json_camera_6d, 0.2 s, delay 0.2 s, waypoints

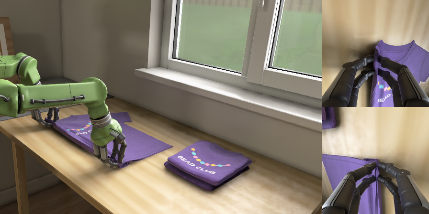R -147 166 994, 17 82 55, -67 51 -55, 0, tips 18 -3 147, 18 13 147, -18 12 147, -18 -5 147. L -449 58 1252, 17 82 55, 66 -50 55, 0, tips 18 8 146, 18 -9 146, -18 -7 147, -18 9 147. Base. Camera 513, 7 -94 -32
{"right": {"position": [-0.147, 0.166, 0.994], "rotation": [0.726, 0.271, -0.632, -0.666, 0.507, -0.548], "gripper": 0.000, "thumb": [0.018, -0.003, 0.147], "index": [0.018, 0.013, 0.147], "middle": [-0.018, 0.012, 0.147], "ring": [-0.018, -0.005, 0.147]}, "left": {"position": [-0.449, 0.058, 1.252], "rotation": [-0.730, -0.267, 0.629, 0.662, -0.504, 0.555], "gripper": 0.000, "thumb": [0.018, 0.008, 0.146], "index": [0.018, -0.009, 0.146], "middle": [-0.018, -0.007, 0.147], "ring": [-0.018, 0.009, 0.147]}, "base": [0.000, 0.000, 0.000]}

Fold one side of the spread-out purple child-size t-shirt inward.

{"right": {"position": [-0.146, 0.167, 0.993], "rotation": [0.726, 0.270, -0.633, -0.666, 0.507, -0.547], "gripper": 0.000, "thumb": [0.018, 0.028, 0.125], "index": [0.018, -0.030, 0.116], "middle": [-0.018, -0.033, 0.116], "ring": [-0.018, 0.036, 0.114]}, "left": {"position": [-0.449, 0.059, 1.254], "rotation": [-0.730, -0.268, 0.628, 0.662, -0.505, 0.554], "gripper": 0.000, "thumb": [0.018, -0.022, 0.127], "index": [0.018, 0.033, 0.116], "middle": [-0.018, 0.035, 0.115], "ring": [-0.018, -0.032, 0.117]}, "base": [0.000, 0.000, 0.000]}
